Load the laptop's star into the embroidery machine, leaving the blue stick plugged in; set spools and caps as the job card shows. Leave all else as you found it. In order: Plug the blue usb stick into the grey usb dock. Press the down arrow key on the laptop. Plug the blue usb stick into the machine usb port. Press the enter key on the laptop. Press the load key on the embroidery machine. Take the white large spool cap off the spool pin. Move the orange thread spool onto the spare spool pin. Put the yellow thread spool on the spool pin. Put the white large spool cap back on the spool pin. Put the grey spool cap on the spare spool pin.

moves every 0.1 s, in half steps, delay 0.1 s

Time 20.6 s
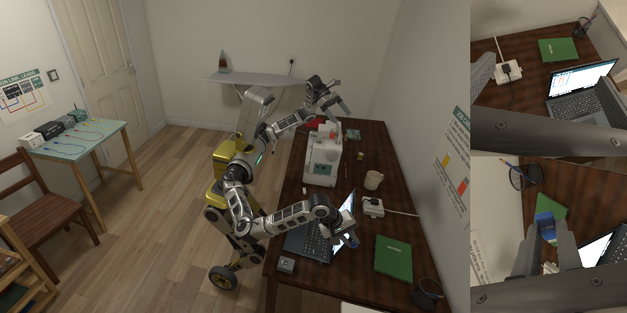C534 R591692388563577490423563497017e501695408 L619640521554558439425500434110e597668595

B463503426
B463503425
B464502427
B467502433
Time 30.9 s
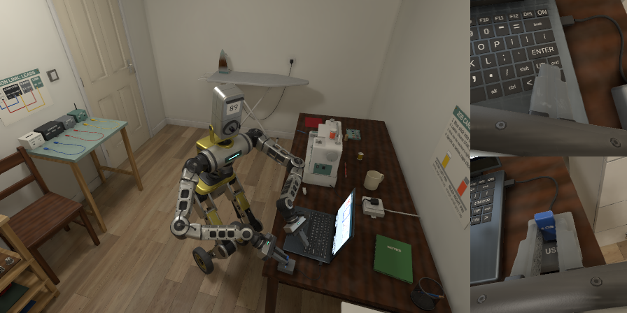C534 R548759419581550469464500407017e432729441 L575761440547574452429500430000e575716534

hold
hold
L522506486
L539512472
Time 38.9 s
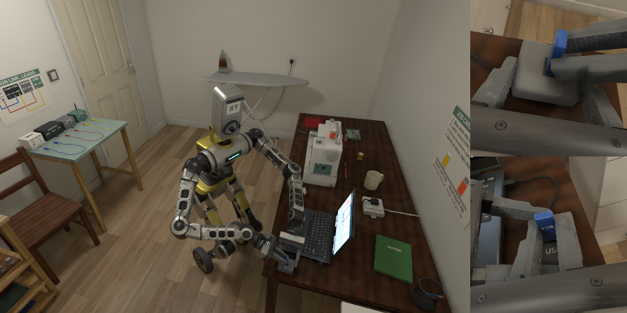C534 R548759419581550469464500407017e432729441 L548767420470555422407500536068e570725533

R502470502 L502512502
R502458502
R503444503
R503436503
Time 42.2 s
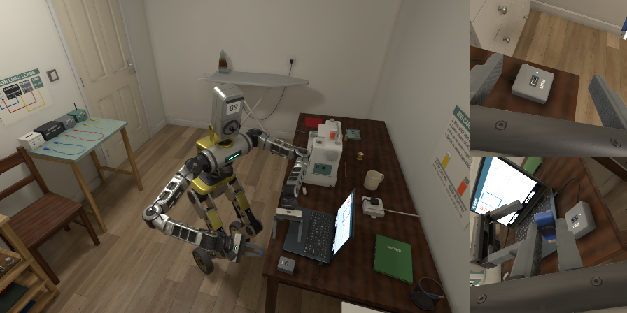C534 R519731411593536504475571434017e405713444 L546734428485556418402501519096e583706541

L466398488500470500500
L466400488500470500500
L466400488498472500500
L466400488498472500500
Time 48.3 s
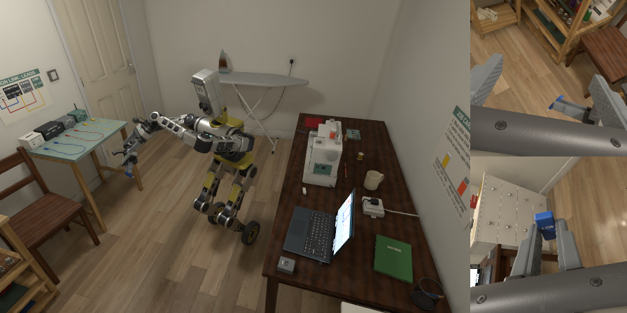C534 R340731542521536409430571512017e352713660 L353681535428555457449501586096e455671527

R502498498 B457498544
L502498500 B451498551
L502498500 B445497557
L502500500500498500500 B440497562
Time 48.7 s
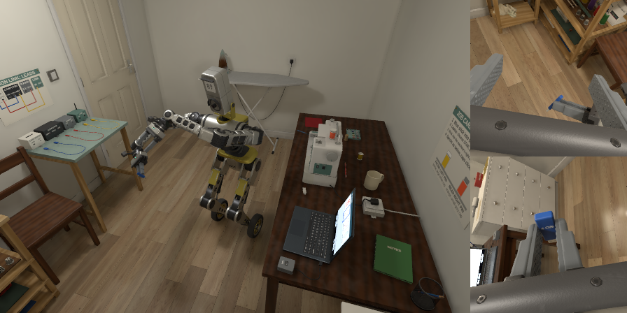C534 R361731540532536413429571504017e357713659 L374681534434555448439501579096e476671540

R500500500 L502500500 B436496567
B433495571
R500500500500498500500 B430495574
B428495575
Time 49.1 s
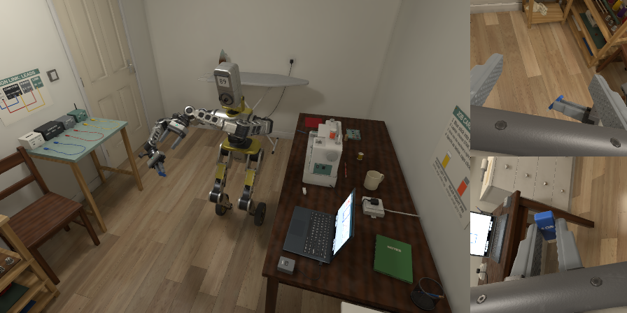C534 R392731542548536421430571490017e365713658 L406680539446555436424501565096e504671565

B427495576
B427495576
B428495575
B430495573
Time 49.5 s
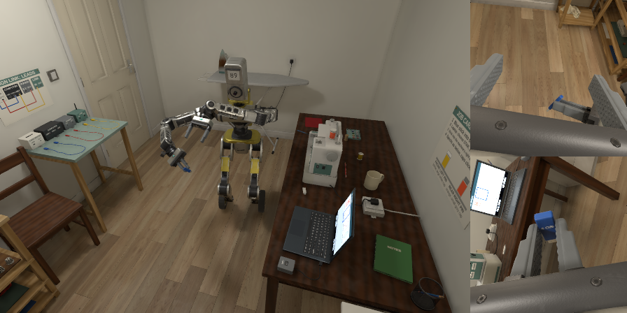C534 R426731552566537434434571474017e374713659 L441680553462555426411501546096e531671599

B433495570
B437496567
B441497562
B446497557
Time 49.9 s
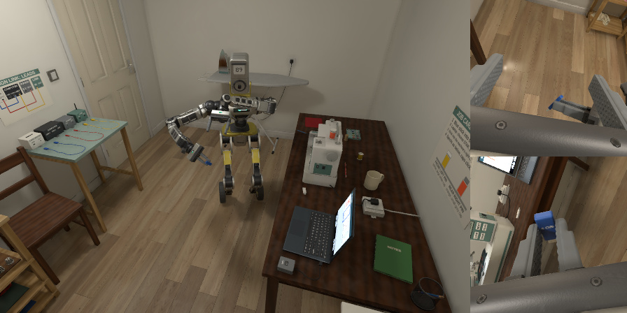C534 R455731568578536449441571461017e382713662 L470680572478555419404501527096e548671636

B452497551
B459498544
R498502500 L498502498 B465499536
R498500500 B472500528
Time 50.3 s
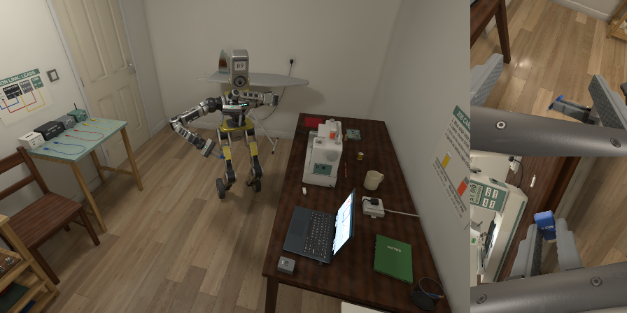C534 R474731584585536462448571452017e387713665 L488680589491555417401501511096e555671665

L498500500 B480500521
L498500498 B489500512
R498502498 L498502498500502500500 B498500506
B509500510
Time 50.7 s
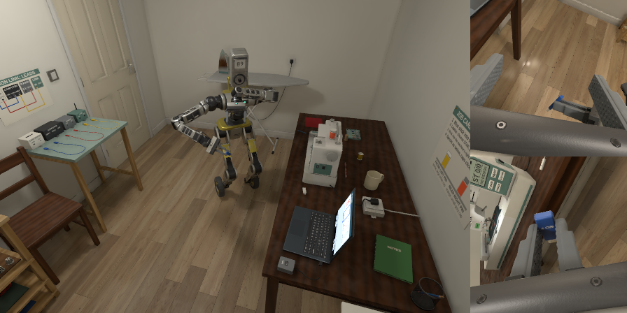C534 R481731591587536467451571449017e389713667 L494680598496555416400501505096e557671678

L500502498500500500500 B522500523
L505502497 B535501538
R504502499 B547502551
R504502499 L505500497 B555503561
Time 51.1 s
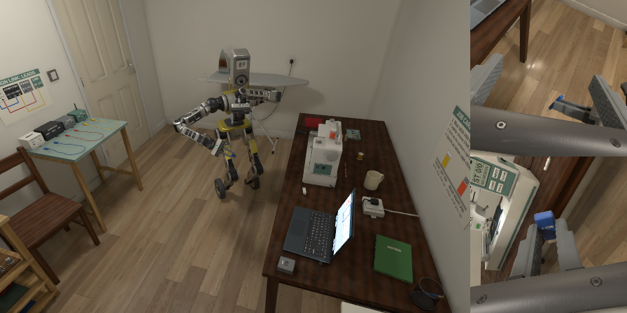C534 R493731583589536473455571446017e397713653 L506680591501554416400501499096e563671674

R504502499 B561504567
B564505570
L502500500 B564504570
B559504566
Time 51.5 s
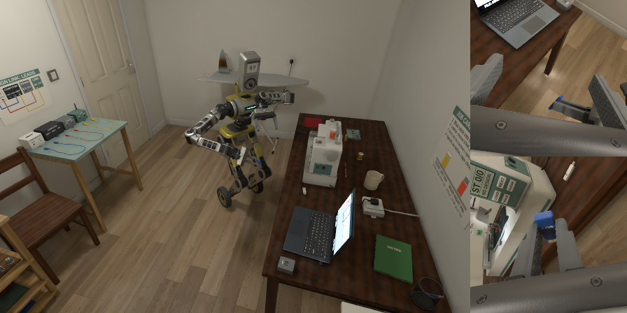C534 R534731562593536490466571438017e426713612 L545680572517554418402501480096e585671665

B552503558
B543502548
B532501535
R496498499 L496500501 B519501521
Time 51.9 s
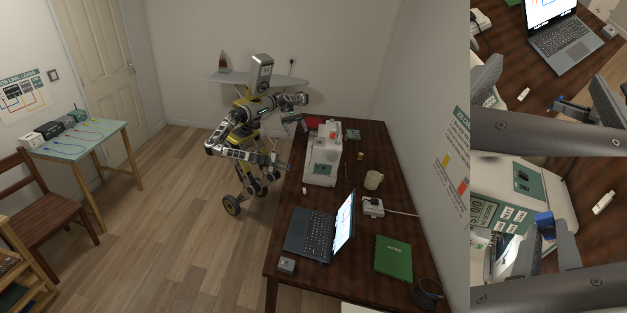C534 R574731551593537507477571433017e459713581 L584680562531555422407501463096e607671661

L494498501
R494498501500502500500
hold
L500500500
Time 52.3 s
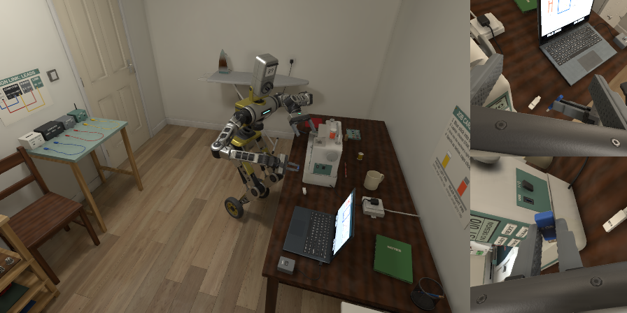C534 R582731549593537510479571432017e466713576 L591680561534554423408501460096e611671661

hold
hold
R517504498513500495500 L503528513500498500482
R536508494529500490500 L508556526500494500460
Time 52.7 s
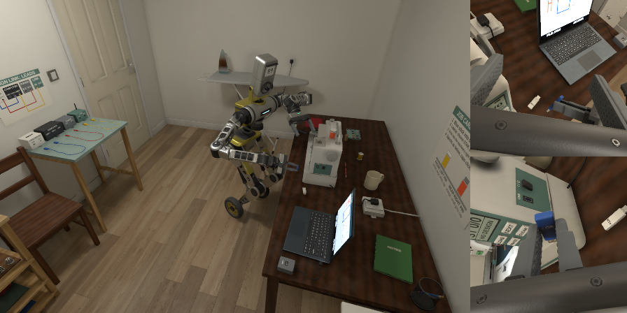C534 R582731550593537509479571433017e466713576 L591680561534554423408501460096e611671661

R552512489540500488500 L517580535500492500471
R556510488544502485500 L515588540500492500471
R560510489547502484500 L515592544498492500500
R560512487548502486500 L515592544498490500474
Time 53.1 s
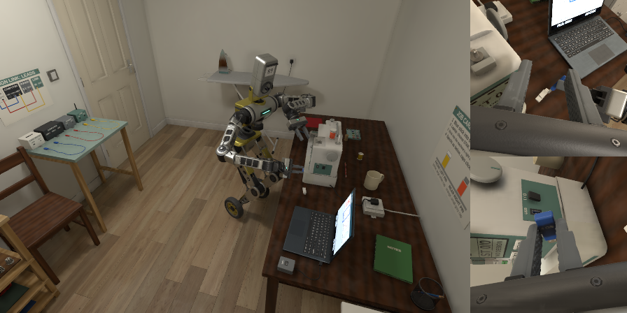C534 R591733548595525517486587454017e477721574 L593695568538554425410501456027e619678664

R560512487548500486500 L515594542500490500500
R556510486544500485500 L515594542500492500500
R548510488538502488500 L515592542500492500500
R535506491529502490500 L515588542500490500500
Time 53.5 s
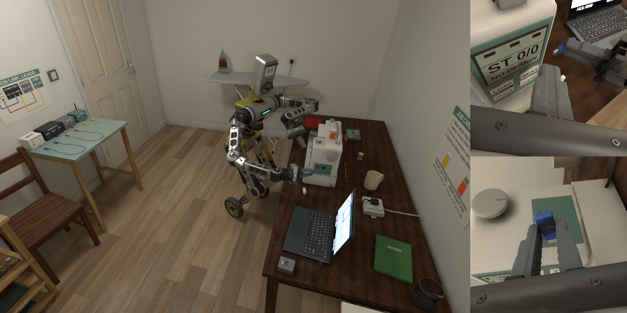C534 R604735545597507523496599486017e492729575 L596715577543553427413500450000e626687667

R520502494515502495500 L512574536500492500500
L508558526500494500500
R500500500500500500500 L505530513
L501510504
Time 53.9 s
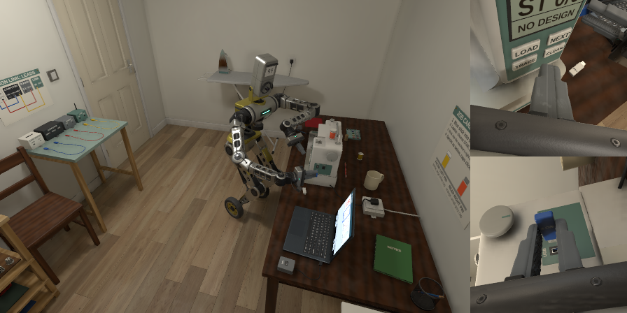C534 R609736543597500523500600500017e499732576 L599731585547553429416500445000e629696670

hold
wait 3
R498500500 L498498500
hold
hold
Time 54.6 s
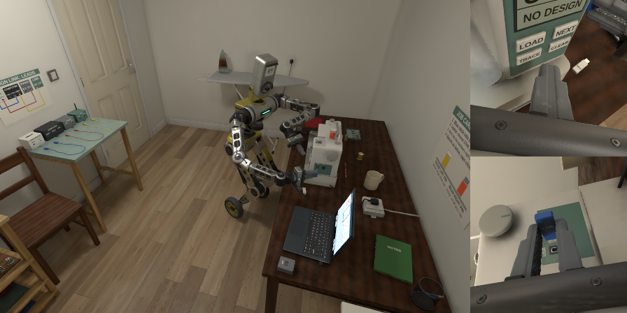C534 R609736544597500523500600500017e499732576 L599732585547553429417500445000e629696670

hold
R506498518
R514498536
R514500538
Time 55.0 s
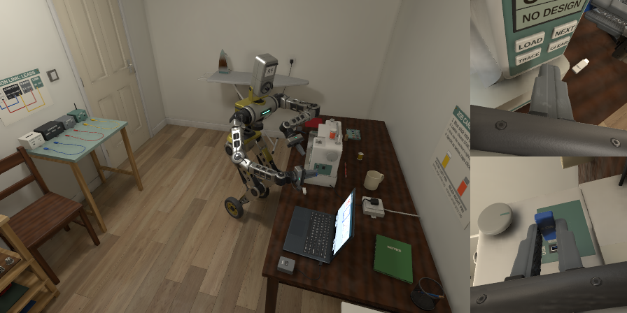C534 R609736545597500523500600500017e498732576 L599732585547553429417500445000e629696670

R510500527
R505500513
hold
R500500502
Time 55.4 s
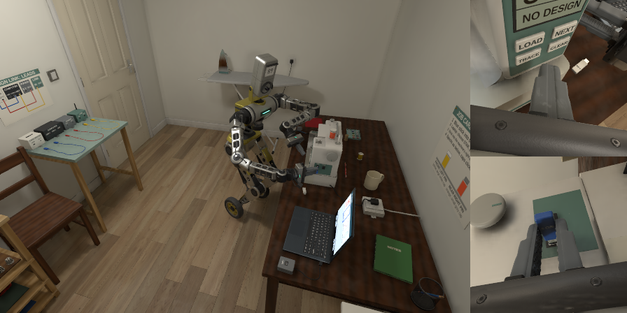C534 R611736551597500523500600500017e497733577 L599732585547553429417500445000e629696670

hold
R500500500
hold
R505500503
R508498508
R506498508
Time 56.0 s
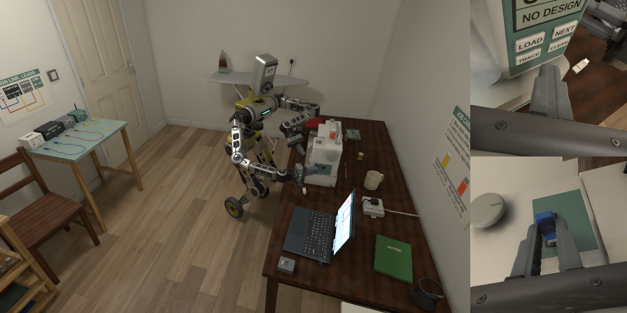C534 R612736551597500523500600500017e497733577 L599732585547553429417500445000e629696670

R501496504
R497498503500500500500
R495500503
R497502503
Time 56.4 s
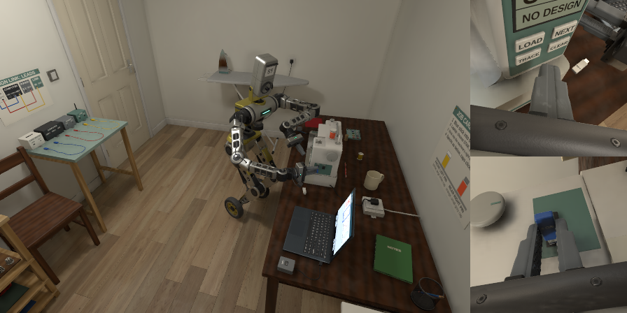C534 R612736552597500522500600500017e497733577 L599732585547553429417500445000e629696670

R500504502
R502504502
R504504501
R504500501
